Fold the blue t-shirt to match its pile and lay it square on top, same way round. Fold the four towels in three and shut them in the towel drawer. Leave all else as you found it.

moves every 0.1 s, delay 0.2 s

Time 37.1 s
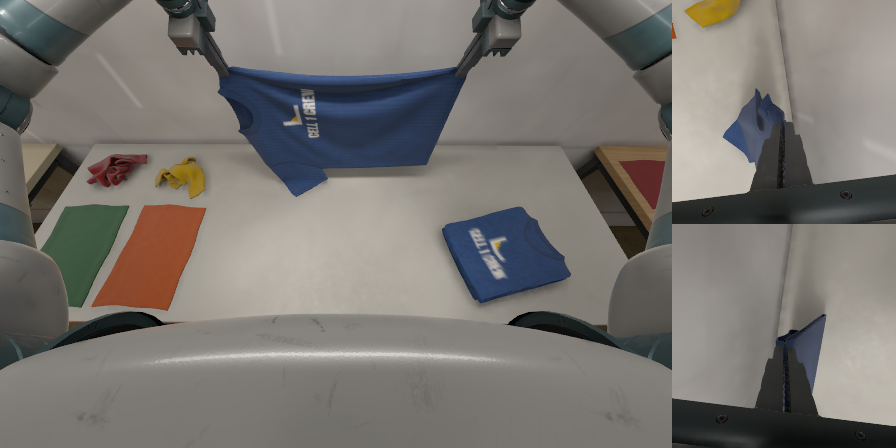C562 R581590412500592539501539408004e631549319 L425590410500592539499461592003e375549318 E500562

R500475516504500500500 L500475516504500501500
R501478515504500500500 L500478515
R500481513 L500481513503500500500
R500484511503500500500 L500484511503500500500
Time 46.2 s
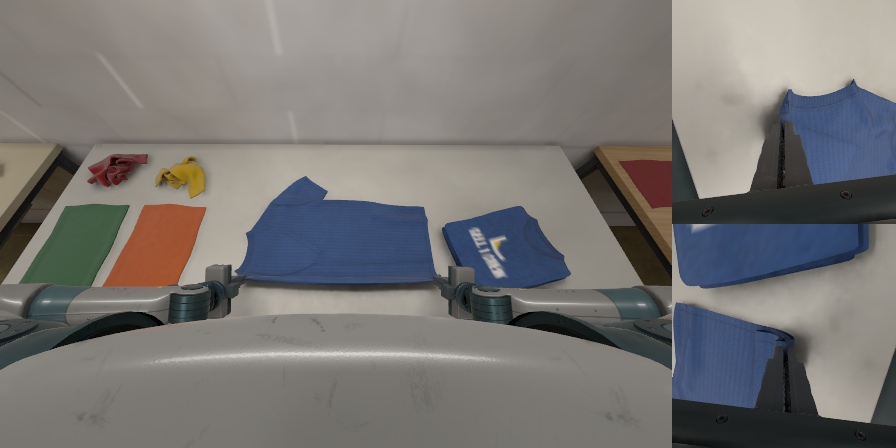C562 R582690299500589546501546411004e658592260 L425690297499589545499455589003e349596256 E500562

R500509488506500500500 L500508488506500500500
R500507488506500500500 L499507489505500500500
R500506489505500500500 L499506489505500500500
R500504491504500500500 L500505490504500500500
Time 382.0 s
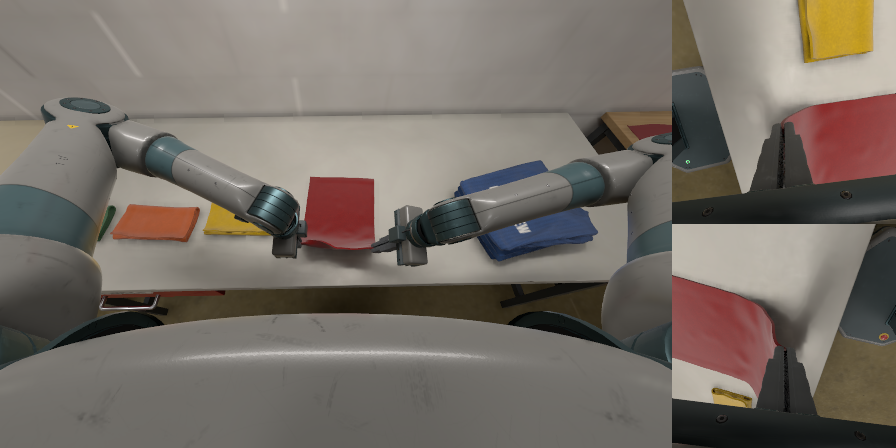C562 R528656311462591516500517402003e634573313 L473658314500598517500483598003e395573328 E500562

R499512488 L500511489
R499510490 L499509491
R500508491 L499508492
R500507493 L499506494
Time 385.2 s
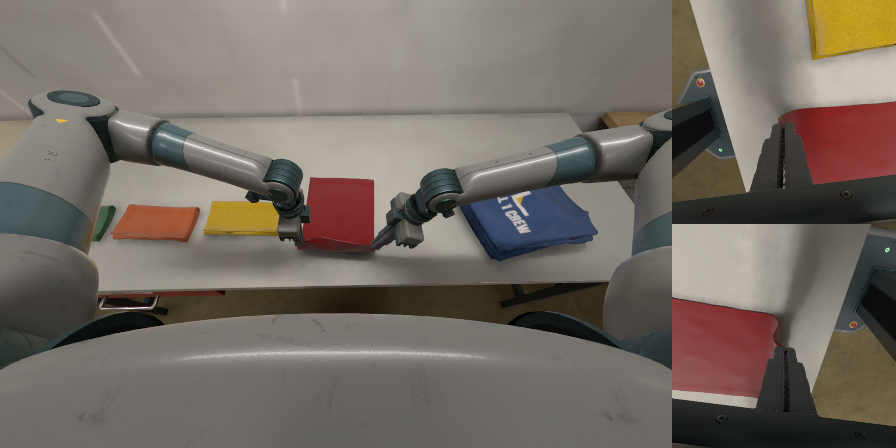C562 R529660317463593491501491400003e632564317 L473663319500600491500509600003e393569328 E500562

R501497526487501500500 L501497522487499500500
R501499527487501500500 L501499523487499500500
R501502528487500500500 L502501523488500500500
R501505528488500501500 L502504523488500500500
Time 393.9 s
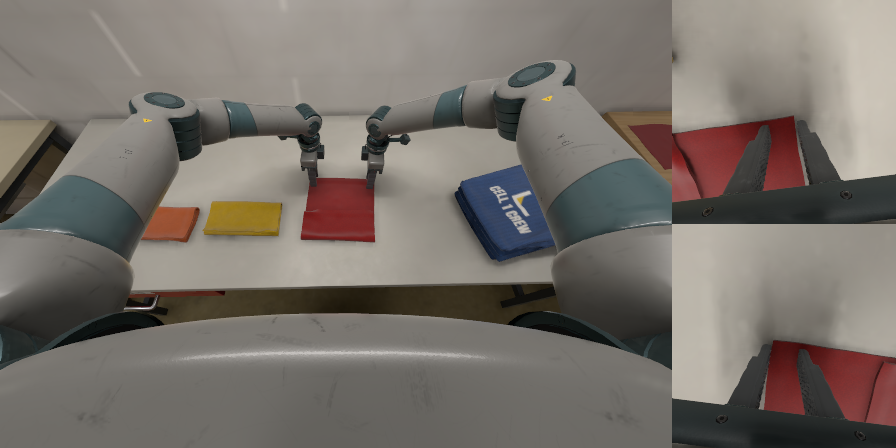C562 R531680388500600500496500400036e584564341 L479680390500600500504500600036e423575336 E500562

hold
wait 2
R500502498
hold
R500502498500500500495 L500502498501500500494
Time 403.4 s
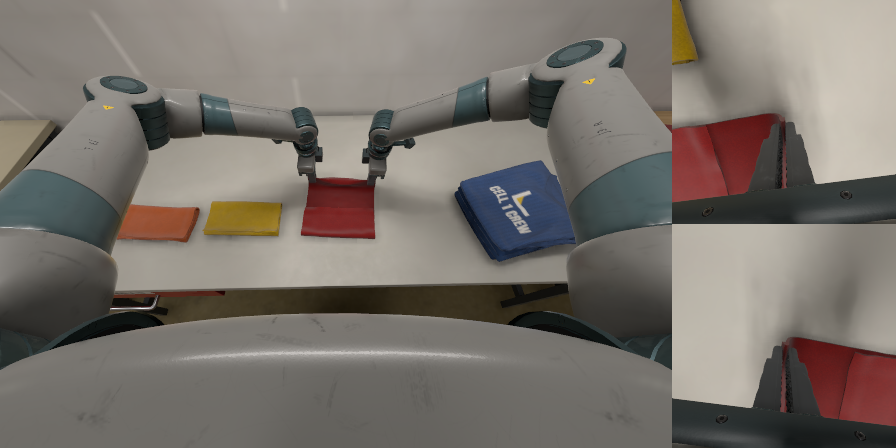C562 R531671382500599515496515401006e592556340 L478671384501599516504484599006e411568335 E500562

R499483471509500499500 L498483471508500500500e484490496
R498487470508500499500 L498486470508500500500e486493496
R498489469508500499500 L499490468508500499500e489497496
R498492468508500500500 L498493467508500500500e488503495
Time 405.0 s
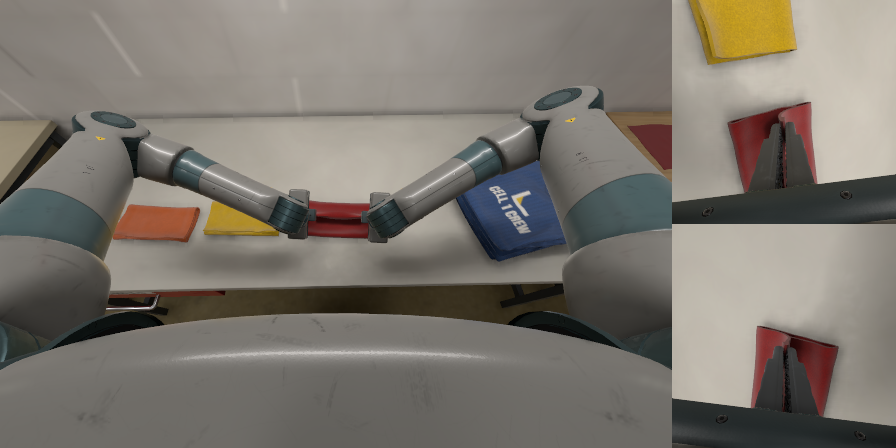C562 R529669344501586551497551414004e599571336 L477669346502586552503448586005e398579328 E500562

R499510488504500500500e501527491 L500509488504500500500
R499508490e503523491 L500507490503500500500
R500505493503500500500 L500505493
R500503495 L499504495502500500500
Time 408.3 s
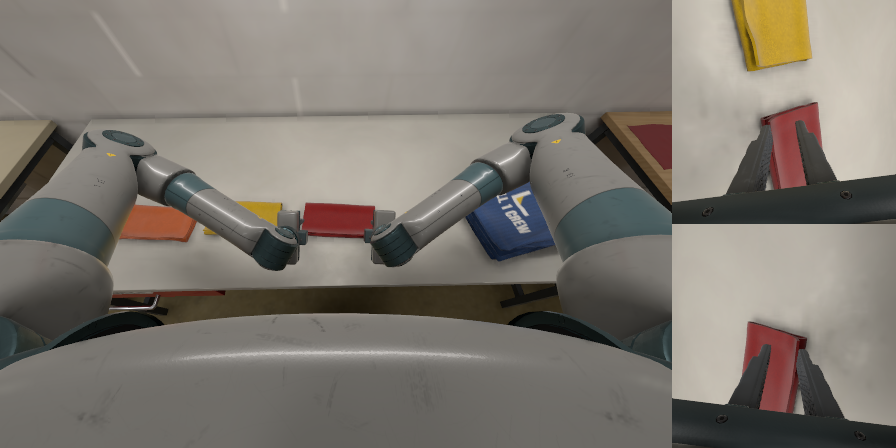C562 R531663330501585553498553415035e600579333 L472663332502580560502440580031e396585324 E500562

R507488500494499501500 L482488498503498501500
R505491500 L488491498
R502495500498500500500
L497497499501500500500
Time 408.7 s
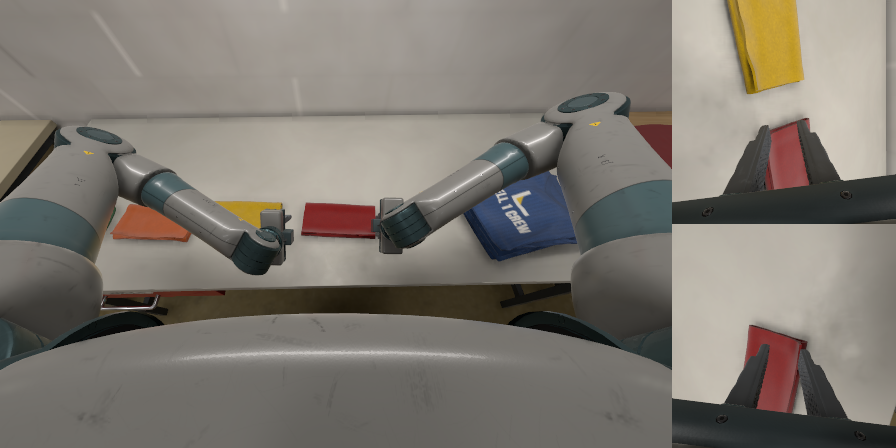C562 R534657331500589545500545411039e607570333 L463657331500578563500437578035e389582322 E500562

R501499499
hold
hold
R500499499
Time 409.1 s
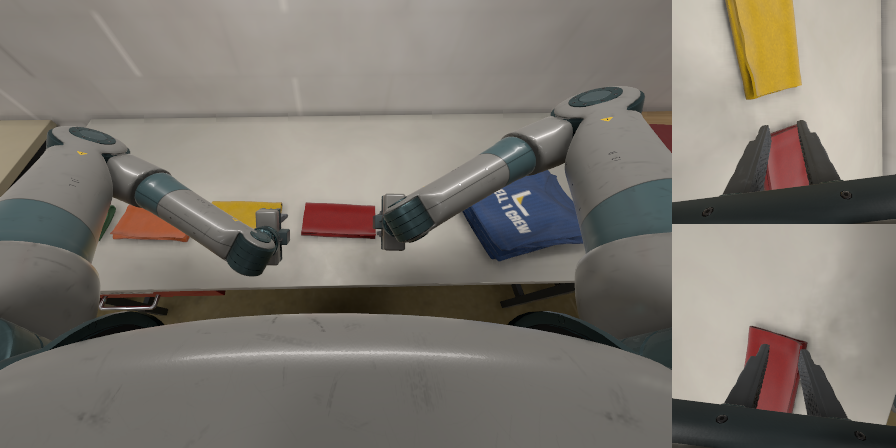C562 R534656331500590543500543410039e608568332 L462656331500577564500436577035e388581321 E500562

B498501500
B490505500
B479511501
B468517501
B459522502
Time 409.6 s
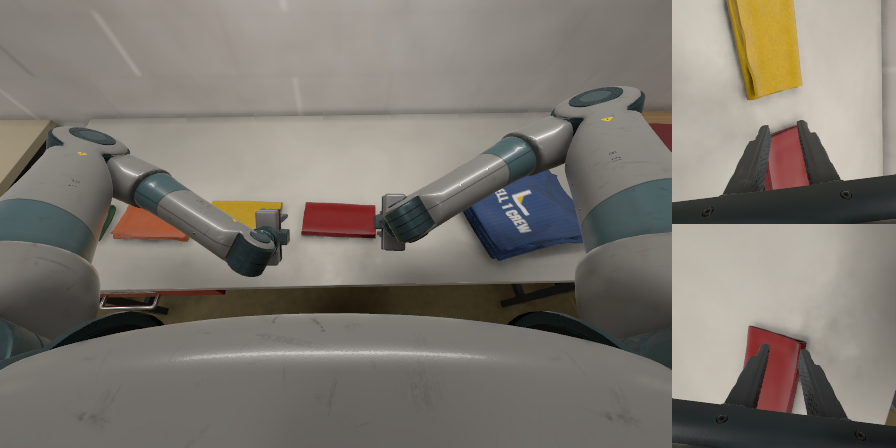C562 R534657330500590543500543410039e608568331 L461656330500577564500436577035e387581320 E500562

B452527502
B447529503
B444531503
B443531503
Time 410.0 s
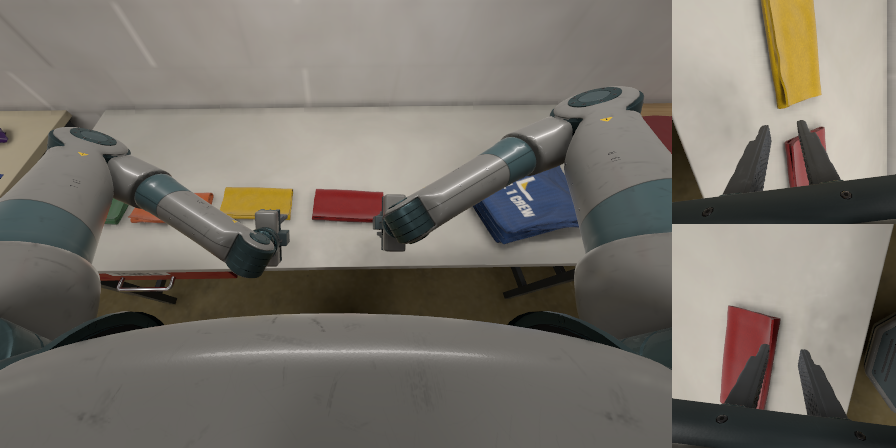C562 R534656330500590543500543410039e608568332 L461656330500577564500436577035e388582321 E500562

B444530502
B448528502
B453525502
B461521502
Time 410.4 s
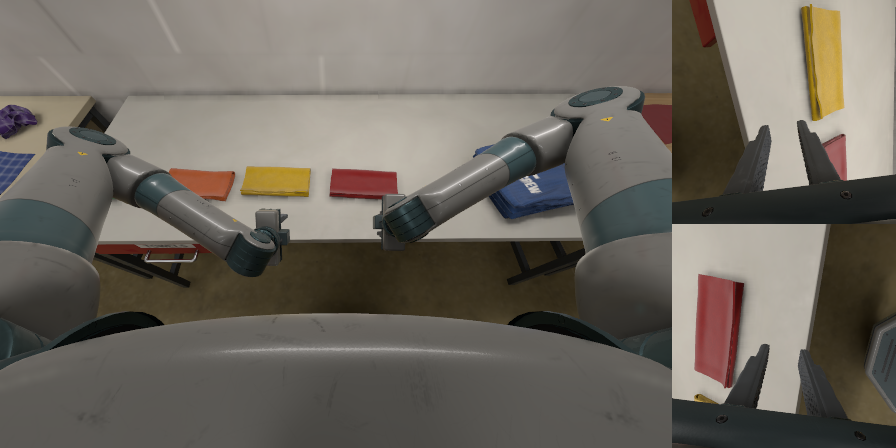C562 R534656331500590543500543410039e609568333 L462656331500577564500436577035e388582321 E500562

B470516502
L502500501 B481511501
B491505500
hold
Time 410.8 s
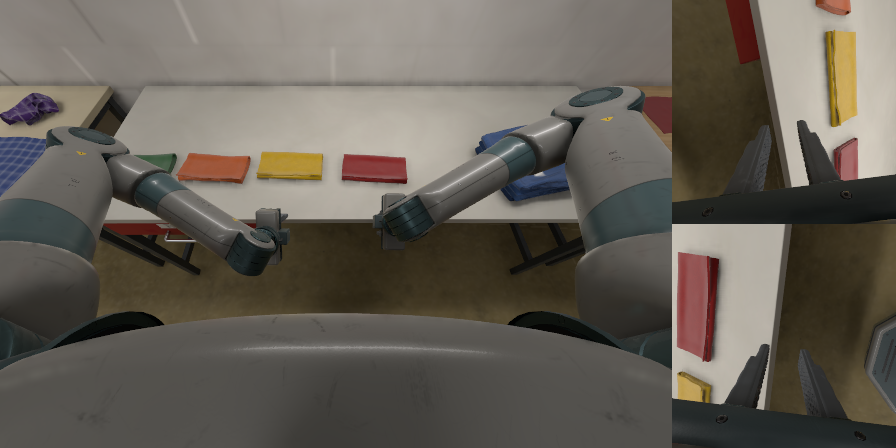C562 R535656332500590543500543410039e609568334 L462656332500576564500436576035e389581323 E500562

hold
hold
hold
hold
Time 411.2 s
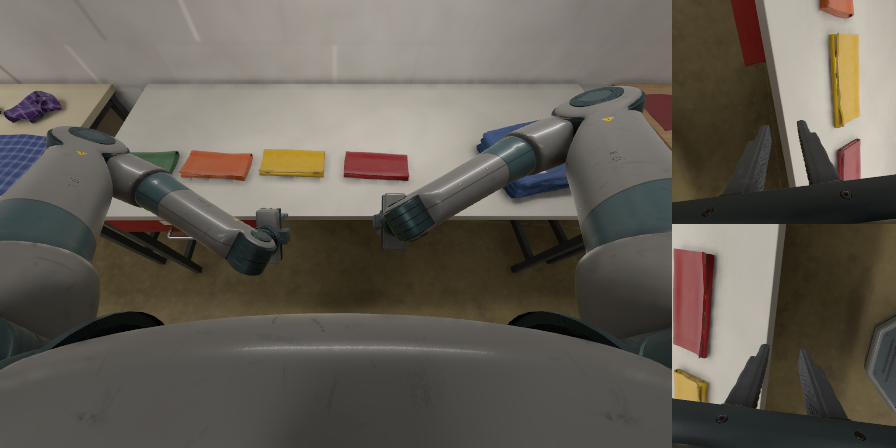C562 R534656331500590543500543410039e608568332 L462656331500577564500436577035e388581321 E500562

hold
hold
hold
L498501499
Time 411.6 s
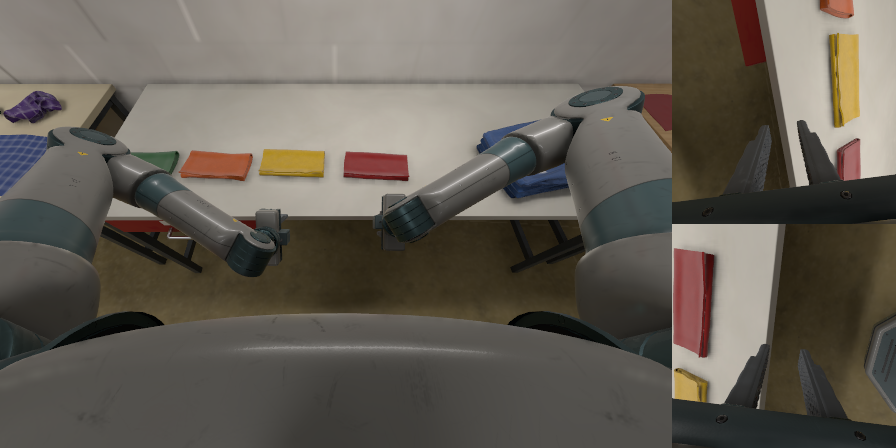C562 R534656331500590543500543410039e608568333 L462656331500577564500436577035e388582321 E500562

L494503498
L488507498
L482511498501500500500e477506482
L474517498501499500500e466511471
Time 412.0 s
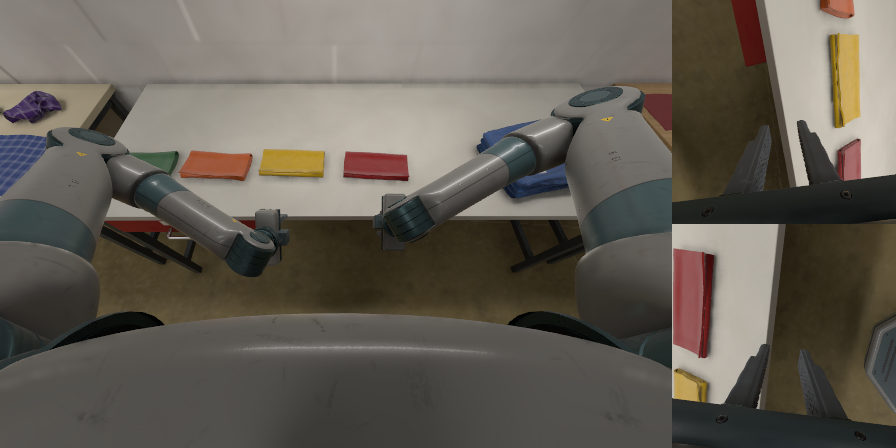C562 R534656331500590543500543410039e608568332 L461657331500577564500436577035e387582321 E500562

L467521497502499500500e457515460
L458524498e451509453
L453526497502499500500e448507446
L450526497503499500500e450503444
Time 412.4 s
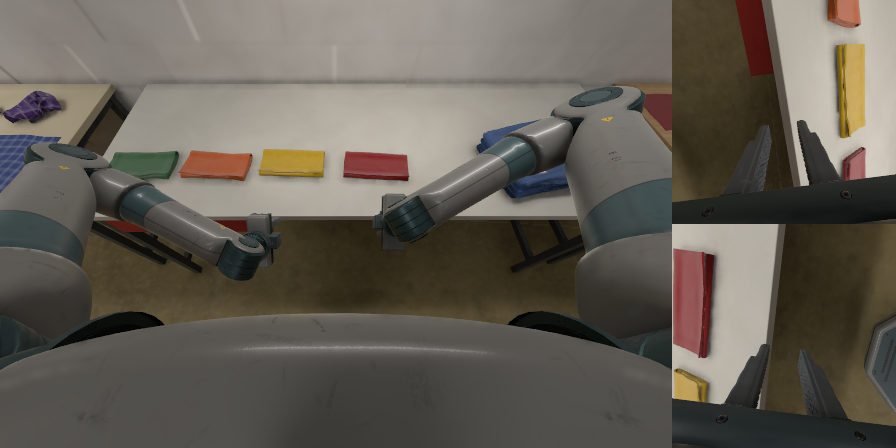C562 R534656331500590543500543410039e608568332 L453662330499576565499435576035e378585312 E500562

L449526497
L448525497503500500500e458493447
L447524497504500500500e462492447
L446523497504500500500e467489451
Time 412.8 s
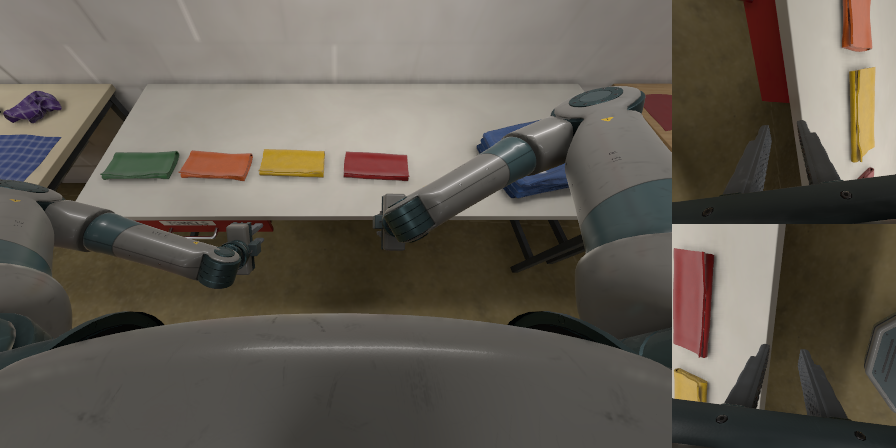C562 R534656331500590543500543410039e609568332 L437671330498574567499433574035e362587294 E500562

L446521497504500500500e473486459
L446520497504500500500
L446520497
L446520498503500500500
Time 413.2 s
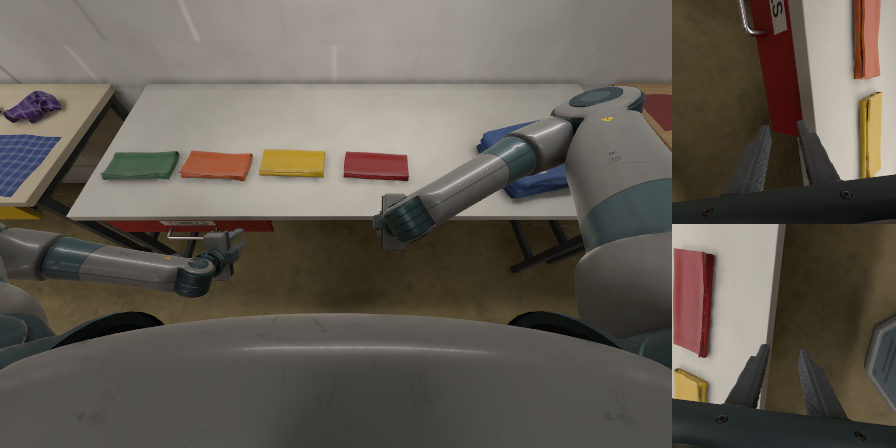C562 R534656331500590543500543410039e609568333 L419679329498572570498430572035e351583278 E500562

L447520498503500500500
L447520499504500500500e490491479
L447521500504500500500e493493485
L447521502
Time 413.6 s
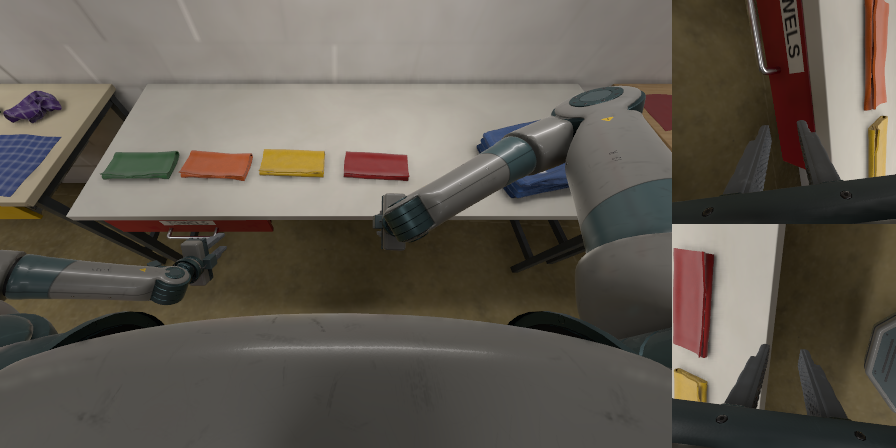C562 R534656331500590543500543410039e609568333 L401686328498569573498427569035e345579266 E500562

L449521503503500500500
L451519504503500500500
L455517504503500500500
L460516505
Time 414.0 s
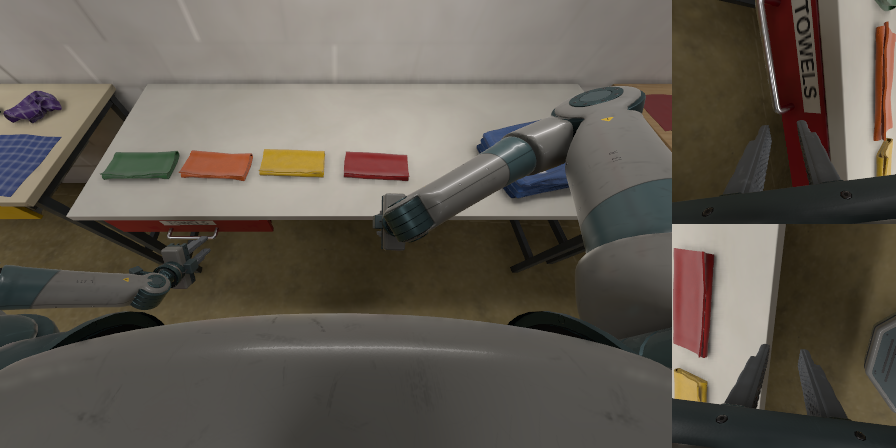C562 R534656331500590543500543410039e609568333 L383694329499566575498425566035e343577261 E500562

L465514505502500501500
L469511506502500501500e503506504
L474510504
L479507504
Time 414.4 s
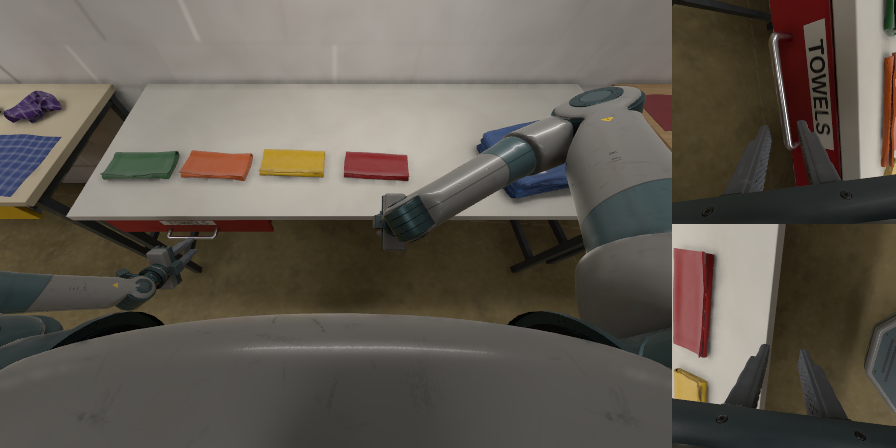C562 R535656331500590543500543410039e609568333 L369700331499563577498423563035e343579259 E500562

L483506502501500500500
L488504501
L493502501
L497500501
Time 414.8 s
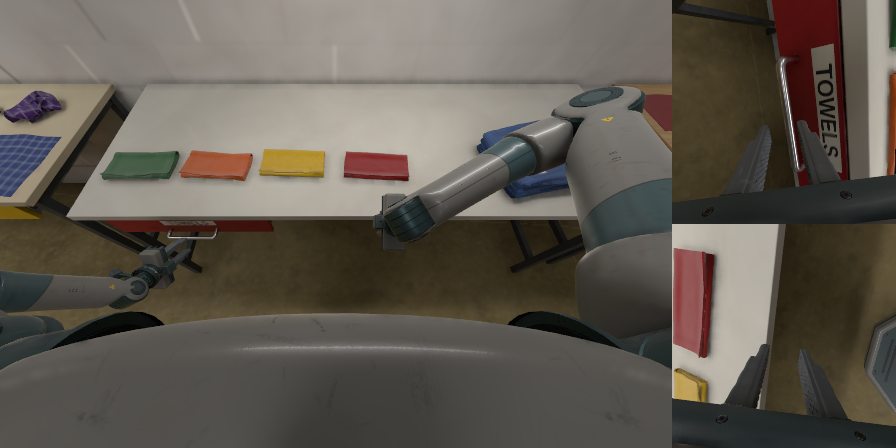C562 R535656331500590543500543410039e609568332 L360704332499562578499422562035e344581260 E500562

hold
hold
hold
hold
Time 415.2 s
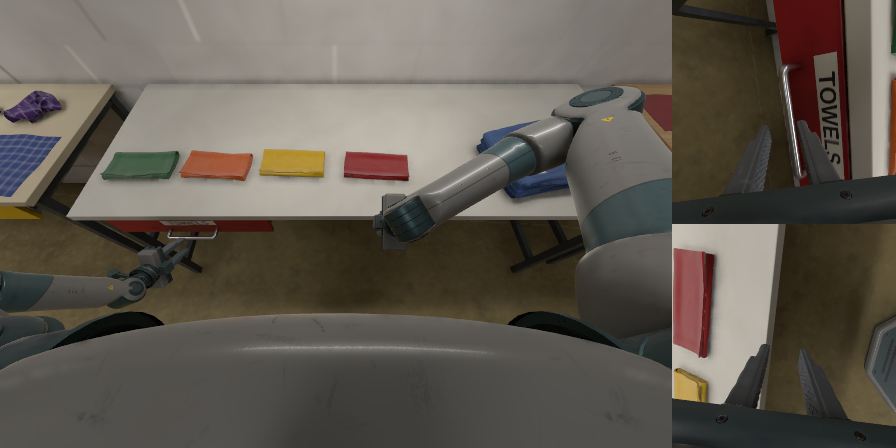C562 R535656331500590543500543410039e609568333 L358704332499562579499421562035e344581260 E500562

hold
L502498499
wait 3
L502499502
L503499505501500500496
L505500510
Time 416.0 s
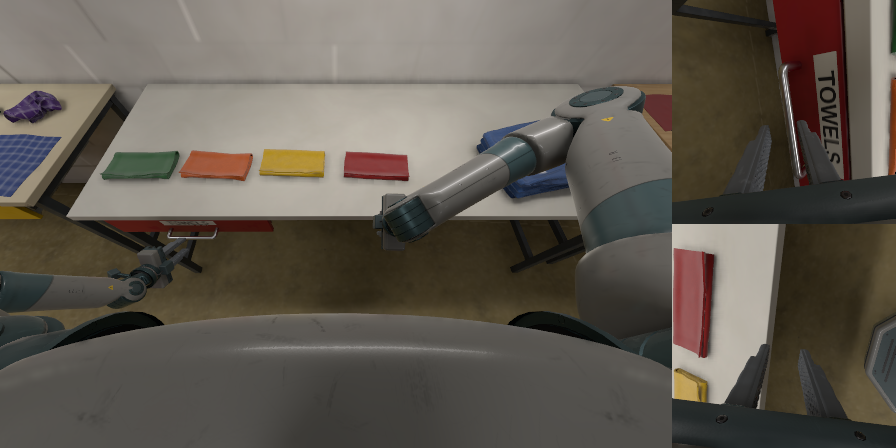C562 R535656331500590543500543410039e609568333 L359704332499562579499421562035e344581260 E500562

L505501514
L505504517500499501500
L503506519
L503508517
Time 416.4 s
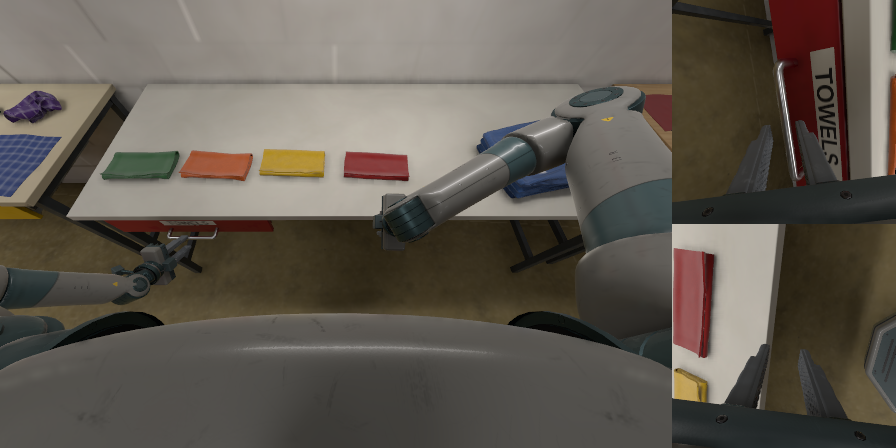C562 R535656331500590543500543410039e609568333 L360705336499561579499421561031e345582262 E500562

L501509514
L501508509
L500505506
L500502503
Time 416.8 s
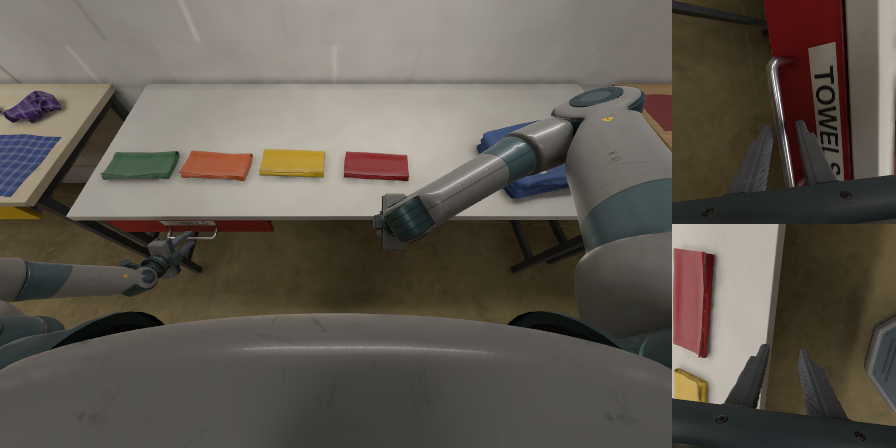C562 R535656331500590543500543410039e609568332 L360708342498561579499421561031e347585265 E500562

hold
hold
L501499499500500500469
hold
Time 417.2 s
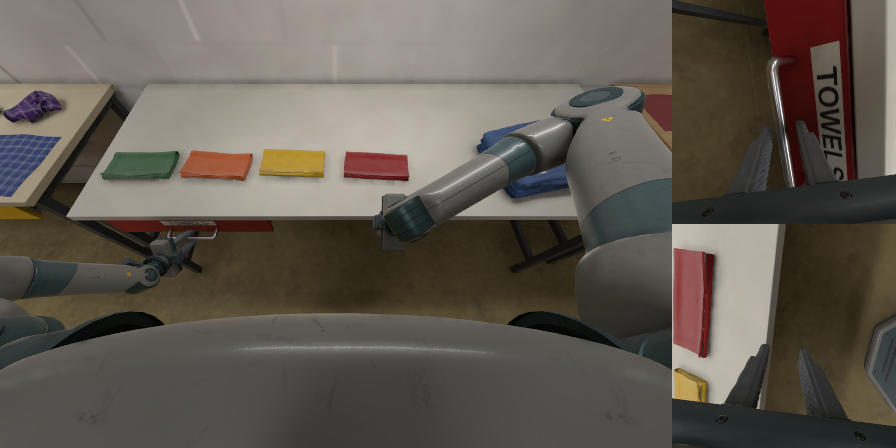C562 R535656331500590543500543410039e609568333 L360709343498561579499421561031e348587266 E500562

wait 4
L501498499
L501498496
L501498494
L501498491
L501498489
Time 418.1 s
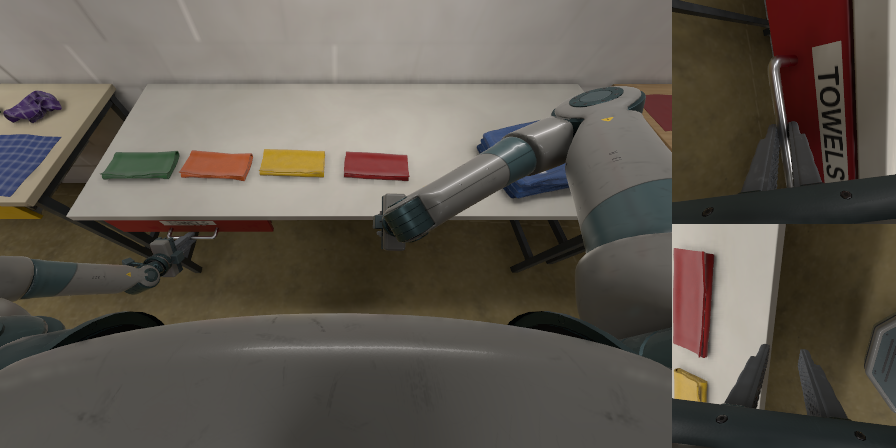C562 R535656331500590543500543410039e609568332 L360710343498562579498421562014e348587266 E500562

L501498488
L501498486
L501498485
L501498485
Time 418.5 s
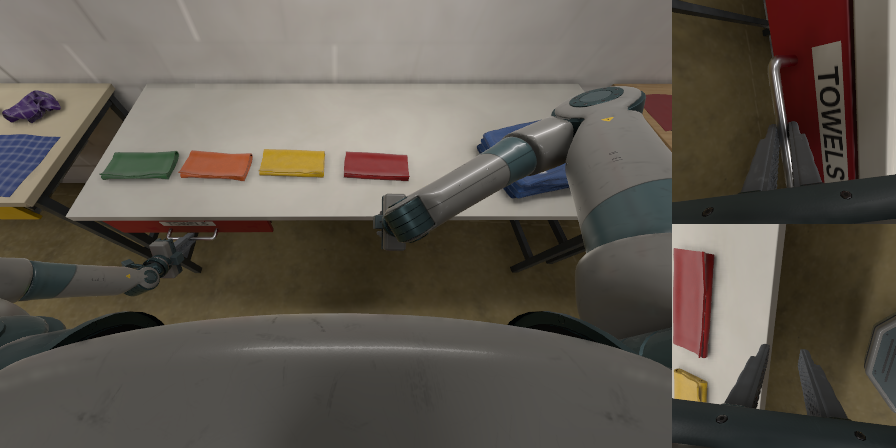C562 R535656331500590543500543410039e609568332 L360710341498561579498421561014e348587265 E500562

L501498488
L501498490
L501498490
L501498491
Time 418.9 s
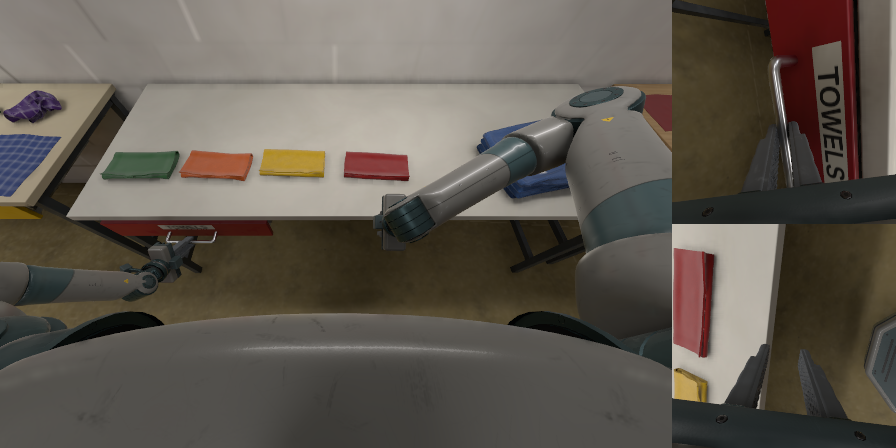C562 R535656331500590543500543410039e609568332 L360710338498561579498421561014e347587264 E500562

hold
hold
hold
hold
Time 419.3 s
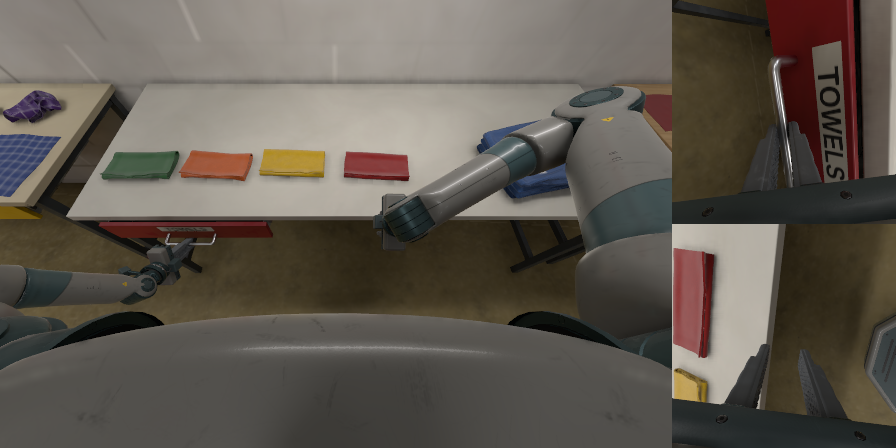C562 R535656331500590543500543410039e609568332 L360710336498561579498421561014e347587263 E500562

L501498496
L501498494
L501498491
L501498487
L501498482
L501498477
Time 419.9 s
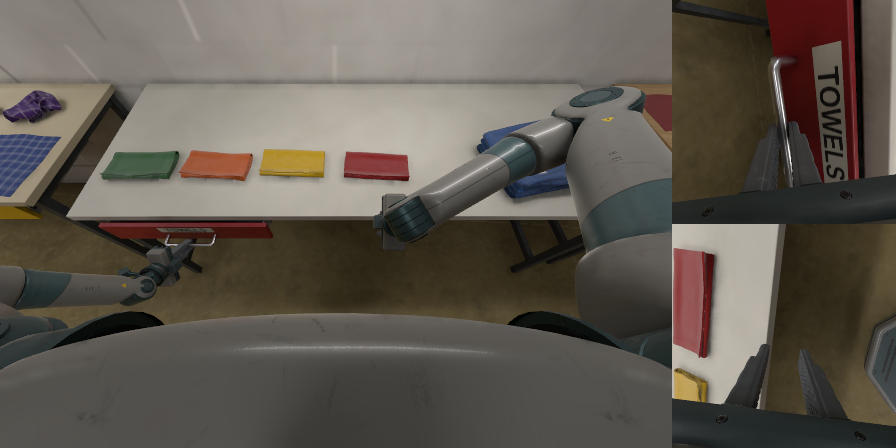C562 R535656331500590543500543410039e609568332 L360710335498561579498421561014e347587262 E500562

L501498472
L501498469
L501498468
L501498468
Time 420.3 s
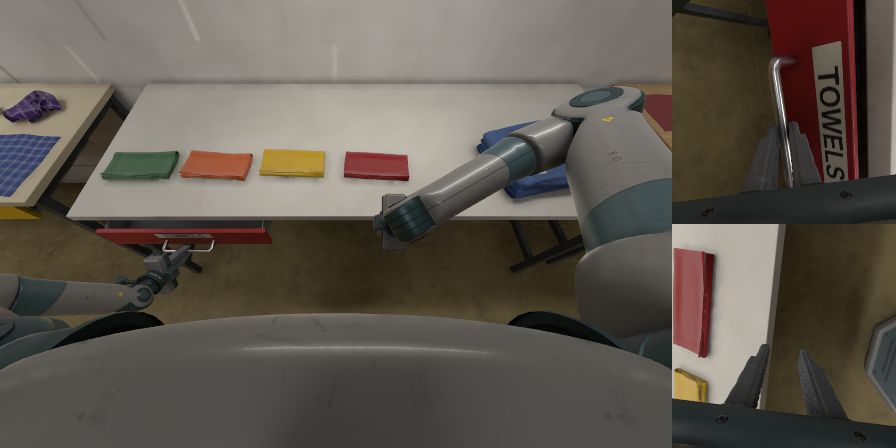C562 R535656331500590543500543410039e609568332 L361710328498561579498421561014e346586260 E500562

L501498468
L500498468
L500499468
L500499468
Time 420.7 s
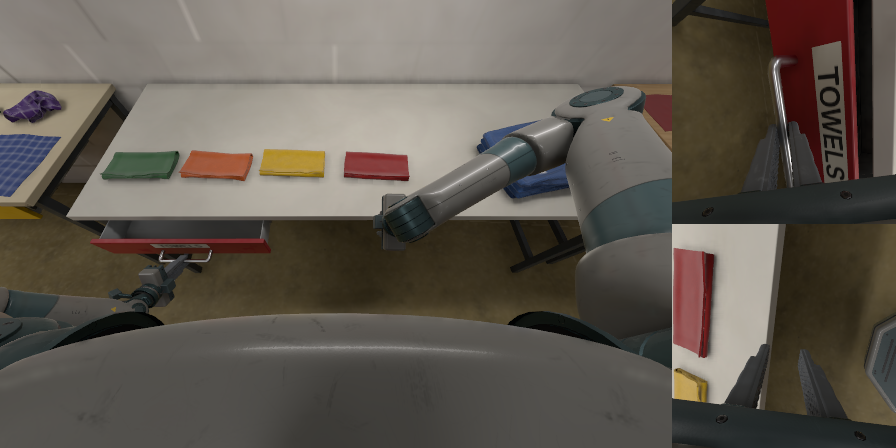C562 R535656331500590543500543410039e609568332 L361710318498561579498421561014e345586256 E500562

L500499469
L500499468
L500499469
L500499468
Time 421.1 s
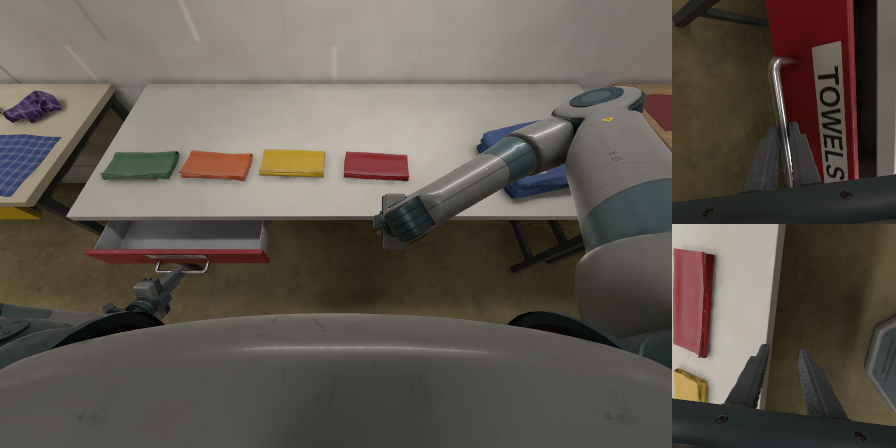C562 R535656331500590543500543410039e609568332 L361710308498561579498421561014e344586252 E500562

L500499470
L500499471
L500499474
L500499476
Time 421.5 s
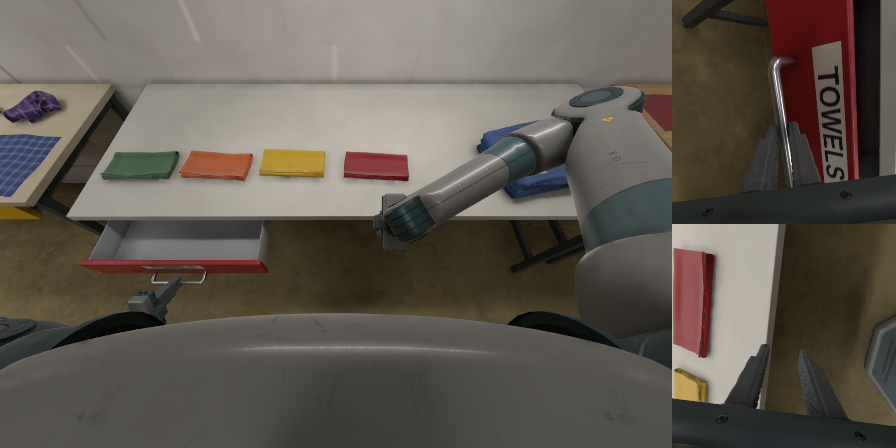C562 R535656331500590543500543410039e609568332 L361710299498561579498421561014e343586249 E500562

L500499479
L500499482
L500499485
L500499487
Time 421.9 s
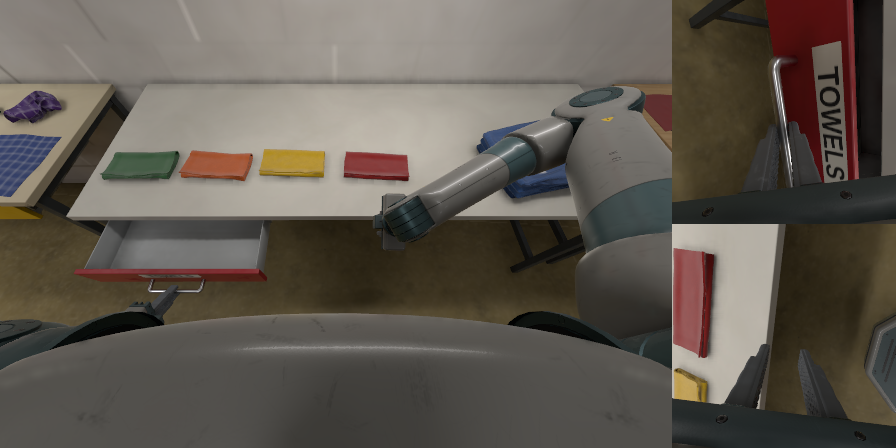C562 R535656331500590543500543410039e609568333 L361710291498561579498421561014e343586246 E500562

L500499490
L500499493
L500499495
hold
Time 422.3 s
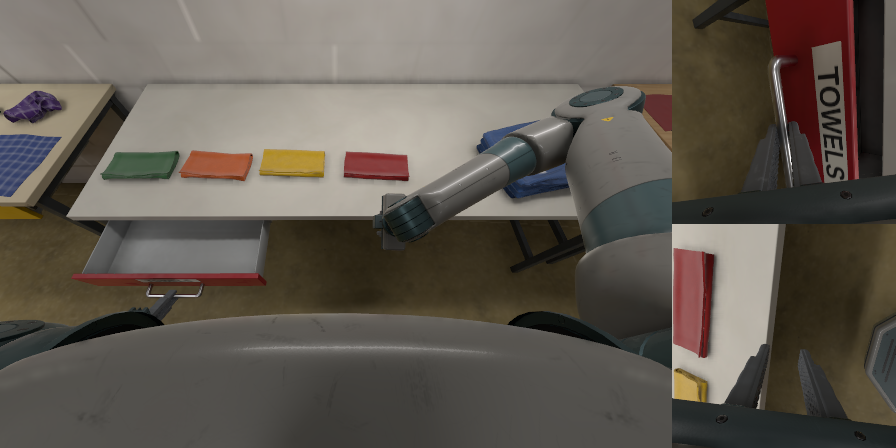C562 R535656331500590543500543410039e609568333 L361710288498561579498421561014e343586245 E500562

hold
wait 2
L500499495
L500499493
L500499491
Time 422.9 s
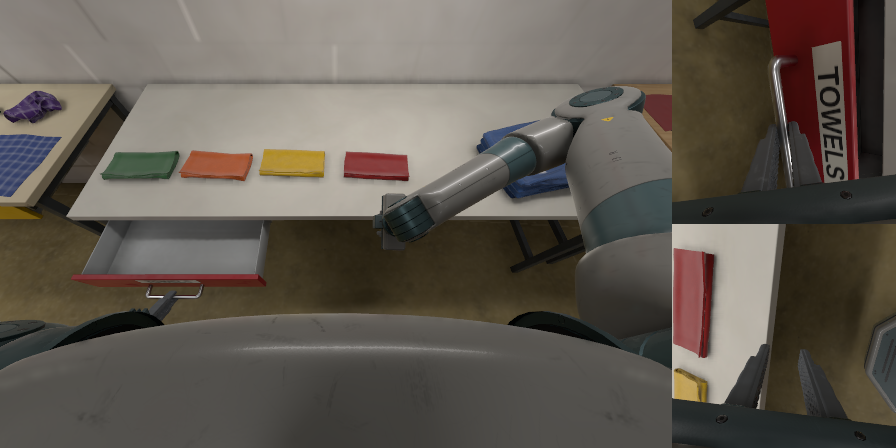C562 R535656331500590543500543410039e609568333 L361710287498561579498421561014e343587245 E500562

L500499491
L500499491
L500499491
L500499491
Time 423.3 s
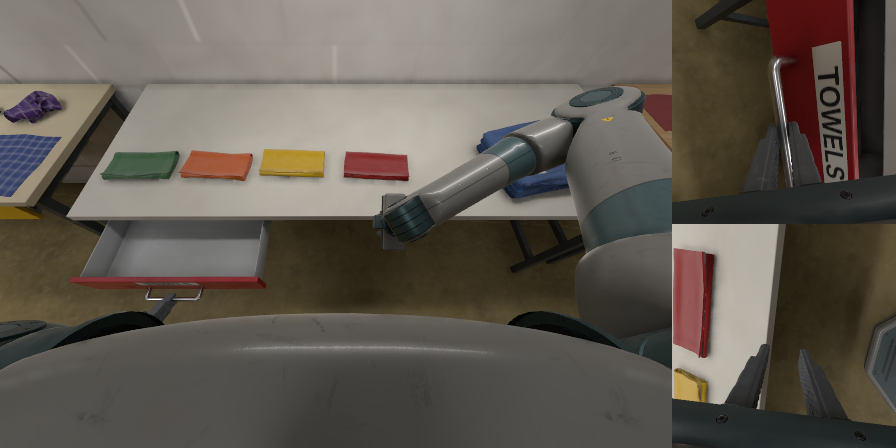C562 R535656331500590543500543410039e609568333 L361710285498561579498421561014e343587244 E500562

L500499491
L500499490
L499499490
L499499490
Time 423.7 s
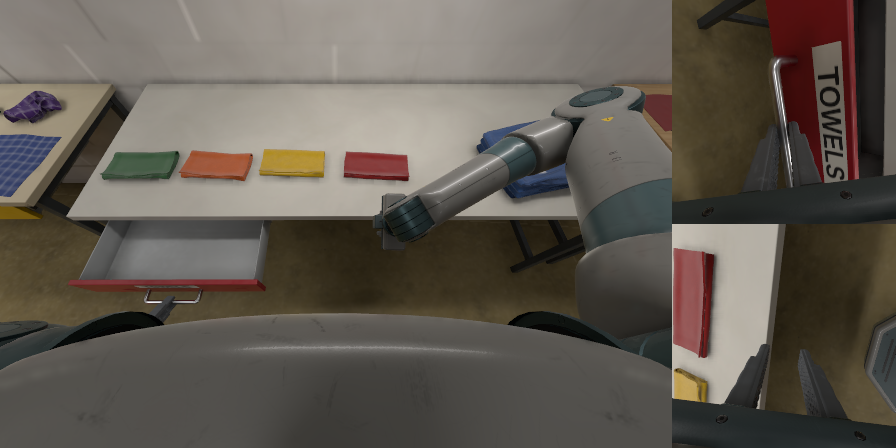C562 R535656331500590543500543410039e609568333 L361710283498561579498421561014e343587244 E500562

L499499491
L499499491
L499499491
L499499491
